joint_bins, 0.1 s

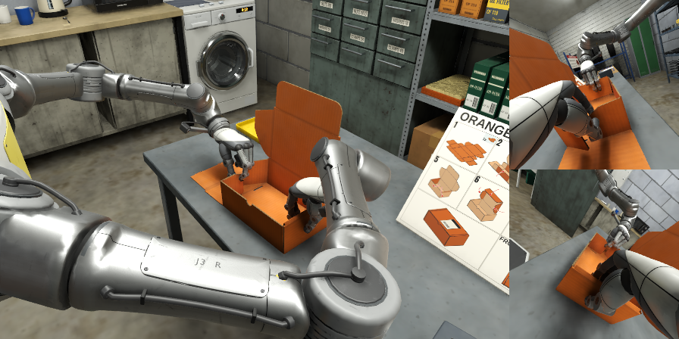R joints 61 53 -61 98 112 -58 -53, 614 -127 53, -1 13 -99, -12 98 13, 16, tips 16 33 134, 25 65 135, 6 65 134, -11 48 62. L joints 49 57 -55 101 127 -41 -47, 587 103 51, -14 -50 -86, -29 85 -44, 0, tips 19 -45 122, 19 -62 125, 7 -48 68, -11 -47 60. Torso joints 671. Base. Camera 155 -675 667, 44 71 -55, 84 -54 -3

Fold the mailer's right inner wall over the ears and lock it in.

134 126 121 131 117 125 140 37 128 127 128 128 128 128 128 128 128 128 128 128 128 128 128 128 128 128 128 0 128 128 128 128 128 128 128 128 128 128 128 128 128 128 128 128
